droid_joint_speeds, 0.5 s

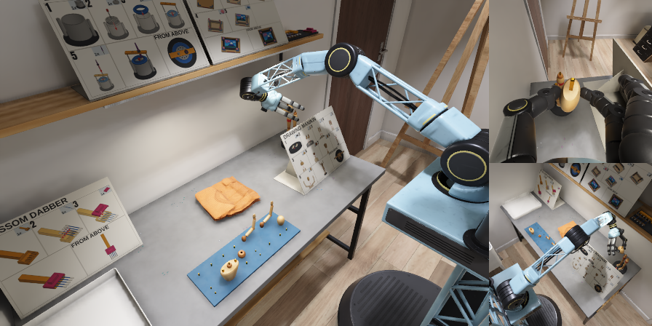R joints 2 63 21 57 112 -95 34, 903 -102 261, -12 -81 -57, -99 13 4, 31, tips 0 -29 175, 30 94 176, 0 26 178, -30 94 176. Torso joints 518. Base. Camera -63 919 880, 66 -49 -57, -63 -78 -6

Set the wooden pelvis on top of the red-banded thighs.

[0.08, 0.09, -0.04, -0.14, -0.06, 0.07, -0.11, 0.89, 0.000, 0.000, 0.000, 0.000, 0.000, 0.000, 0.000, 0.000, 0.000, 0.000, 0.000, 0.000, 0.000, 0.000, 0.000, 0.000]
